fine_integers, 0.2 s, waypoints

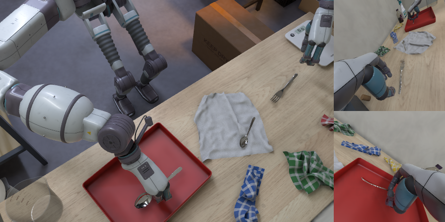R 854 -360 887, 10 0 -100, 99 4 10, 0, tips 24 49 132, 28 67 135, 9 55 85. L 780 352 978, 1 0 -100, -71 70 -1, 34, tips 21 -31 153, 29 -85 155, 6 -85 155. Base. Camera 1067 -472 1790, -41 29 -87, 58 81 0
85405,-35988,88714,21247,22159,1075,0,2432,4896,13245,2807,6674,13462,878,5498,8476,78016,35177,97763,-12111,28858,-32,3388,2127,-3068,15311,2944,-8485,15490,582,-8508,15478,0,0,0

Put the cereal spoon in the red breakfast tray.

85332,-35979,86470,21241,22149,1068,0,2486,5151,13141,2862,6502,13368,879,5498,8488,77977,35169,97743,-12113,28863,-26,3369,2143,-3060,15309,2942,-8491,15488,585,-8514,15475,-13,2,0
